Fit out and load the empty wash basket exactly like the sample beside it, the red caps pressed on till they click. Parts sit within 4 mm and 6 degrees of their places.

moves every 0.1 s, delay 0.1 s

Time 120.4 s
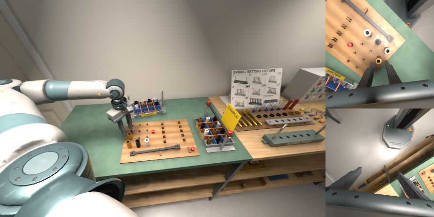C539 R611568269500600500420500560128e649516196 L449627364500600500442500418038e369553340 E537539

L524499504501505500500 B500500517
L521499503501504500500 B500500515
L518499503500504500500 B500500513
L514499502 B500500509
L510499501500502499500 B500500505
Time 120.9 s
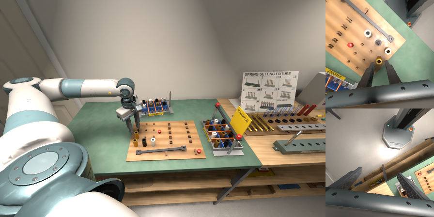C539 R611568269500600500420500560128e648516195 L458627366499600500437500422038e375554347 E537539

hold
hold
hold
hold
hold
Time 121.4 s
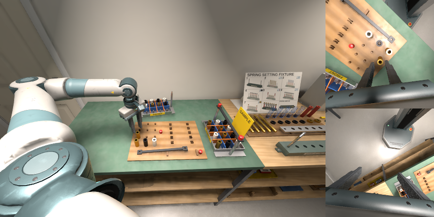C539 R610568269500600500420500560128e648516195 L460627367500600500436500423038e377555349 E537539

L500503499
L499507499
L499514498
L499518498
L499518498
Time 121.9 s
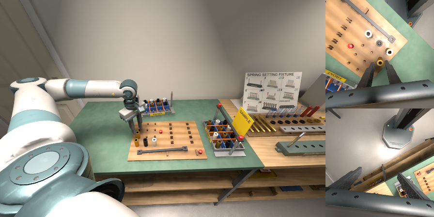C539 R611568269500600500420500560128e648516195 L460630367500600500436500423038e377555349 E537539

L499514499
L499510499
L500506499
hold
hold
